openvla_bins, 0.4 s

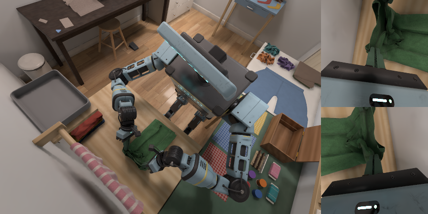R -187 220 800, -13 91 40, -49 29 -82, 2. L -85 308 770, -71 42 57, 47 -32 82, 3. Base. Camera 1709, 14 -46 -87

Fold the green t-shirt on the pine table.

131 123 128 127 126 130 0 132 123 128 126 127 128 2 128 128 128
